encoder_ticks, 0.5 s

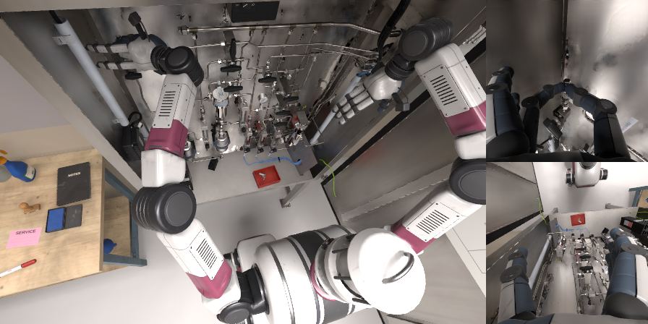R joints 165 15 28 64 -21 -108 -72, 442 -242 807, 0 0 -100, 0 100 0, 126, tips 0 -75 145, 23 74 147, 0 74 147, -23 74 147. L joints 144 22 42 59 68 64 -17, 728 404 889, 75 63 -17, 64 -77 -1, 0, tips 0 6 140, 23 -86 141, 0 -10 146, -23 -87 141. Torso joints 350. Camera 116 261 1299, 42 -19 -89, -24 -97 9
3926,2223,2365,2772,1804,814,1224,126,0,-75,145,23,74,147,0,74,147,-23,74,147,3687,2293,2528,2721,2822,2775,1850,0,0,6,140,23,-86,141,0,-10,146,-23,-87,141,350

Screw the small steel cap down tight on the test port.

3924,2222,2365,2769,1804,813,1224,126,0,-75,145,23,74,147,0,74,147,-23,74,147,3680,2292,2528,2708,2823,2770,1846,22,0,22,146,23,-102,130,0,-20,146,-23,-100,131,350
